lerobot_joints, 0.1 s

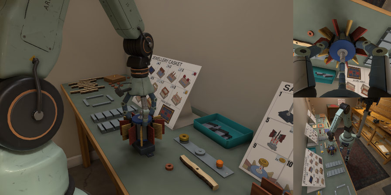R joints 26 15 123 6 34 -50, 341 -170 134, 0 0 -100, 94 33 0, 80, tips 0 -48 146, 42 24 146, -42 24 146. Torso joints 274. Base. Camera -334 -258 455, 93 9 -34, 9 -100 -3
{"j1.pos": 25.7, "j2.pos": 15.4, "j3.pos": 123.3, "j4.pos": 6.2, "j5.pos": 34.3, "j6.pos": -50.0, "grip.pos": 56, "thumb_x.pos": 0.0, "thumb_y.pos": -47.9, "thumb_z.pos": 146.3, "index_x.pos": 41.7, "index_y.pos": 23.5, "index_z.pos": 146.2, "middle_x.pos": -41.8, "middle_y.pos": 24.3, "middle_z.pos": 146.0, "t1.pos": 274.0, "forward.pos": 0.0, "left.pos": 0.0, "turn_left.pos": 0.0}

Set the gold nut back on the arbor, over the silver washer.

{"j1.pos": 25.9, "j2.pos": 12.7, "j3.pos": 122.4, "j4.pos": 5.7, "j5.pos": 37.8, "j6.pos": -49.6, "grip.pos": 57, "thumb_x.pos": 0.0, "thumb_y.pos": -48.8, "thumb_z.pos": 146.3, "index_x.pos": 41.9, "index_y.pos": 23.8, "index_z.pos": 146.2, "middle_x.pos": -42.1, "middle_y.pos": 24.6, "middle_z.pos": 146.0, "t1.pos": 274.1, "forward.pos": -0.2, "left.pos": -0.1, "turn_left.pos": 0.0}
